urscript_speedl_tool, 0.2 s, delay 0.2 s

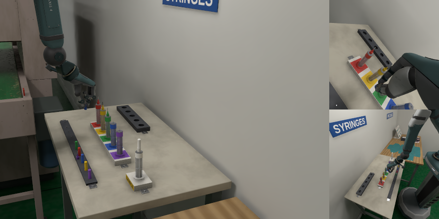R -294 445 1244, 0 100 0, 77 0 63, 0, tips 15 39 124, 17 55 126, 7 43 69. Base. Camera 597, 1 34 94, 100 -3 0

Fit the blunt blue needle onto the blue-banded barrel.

speedl(in_tool([-0.215, 0.079, -0.008, -0.04, 0.02, 0.46]), a=5)
rq_move(255)
set_thumb([0.000, 0.000, 0.000])
set_index([0.000, 0.000, 0.000])
set_middle([0.000, 0.000, 0.000])
set_base([0.000, 0.000, 0.00])
